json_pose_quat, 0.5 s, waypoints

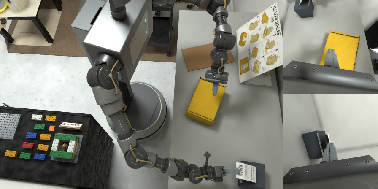R 753 -361 921, 90 42 -10, 10 2 100, 0. L 553 -12 968, 22 -57 -79, -97 -2 -26, 0. Base. Camera 441 -594 2101, -21 35 -91, 93 36 -7
{"right": {"position": [0.753, -0.361, 0.921], "rotation": [0.354, 0.405, 0.620, 0.571], "gripper": 0.000}, "left": {"position": [0.553, -0.012, 0.968], "rotation": [0.122, 0.648, -0.690, 0.300], "gripper": 0.000}, "base": [0.000, 0.000, 0.000]}

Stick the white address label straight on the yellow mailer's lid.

{"right": {"position": [0.749, -0.357, 0.925], "rotation": [0.355, 0.406, 0.619, 0.571]}, "left": {"position": [0.553, -0.011, 0.968]}}
